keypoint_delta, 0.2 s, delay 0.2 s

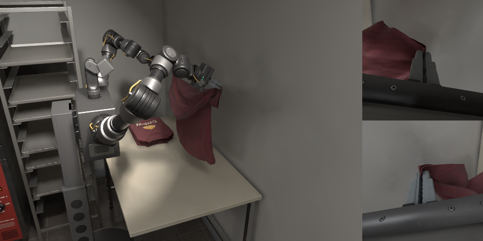R 169 417 1249, 80 50 33, -46 86 -19, 3. L -56 507 1804, 80 50 32, 47 -86 19, 3. Base. Camera 1079, 0 43 90, 100 -1 0

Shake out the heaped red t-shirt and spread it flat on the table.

R508483505498502499502495500 L508482504499502499503495500 B500500500
